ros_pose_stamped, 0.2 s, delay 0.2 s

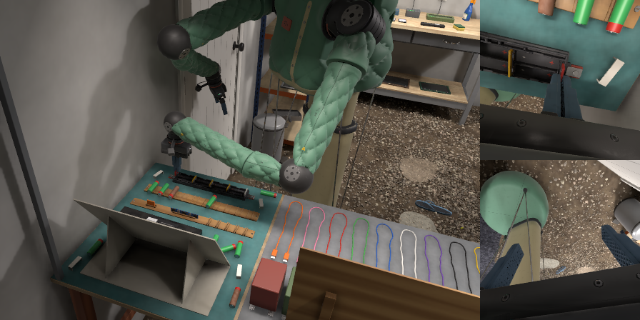R 226 -395 86, -29 0 -96, -18 -98 5, 110. L 623 -61 50, 1 0 -100, 63 -77 0, 2. Base. Camera 1153 1152 1004, -47 -68 -57, -84 53 6
right_pose: {position: {x: 0.2265, y: -0.3950, z: 0.0860}, orientation: {x: 0.985, y: -0.096, z: -0.144, w: 0.014}}
right_gripper: {position: 0.1100}
left_pose: {position: {x: 0.6233, y: -0.0607, z: 0.0504}, orientation: {x: -0.941, y: -0.337, z: -0.003, w: 0.001}}
left_gripper: {position: 0.0018}
base: {forward: 0.0000, left: 0.0000, turn_left: 0.000}

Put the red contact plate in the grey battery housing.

right_pose: {position: {x: 0.2265, y: -0.3950, z: 0.0859}, orientation: {x: 0.985, y: -0.096, z: -0.144, w: 0.014}}
left_pose: {position: {x: 0.6216, y: -0.0598, z: 0.0372}, orientation: {x: -0.941, y: -0.337, z: 0.000, w: -0.003}}
left_gripper: {position: 0.0000}
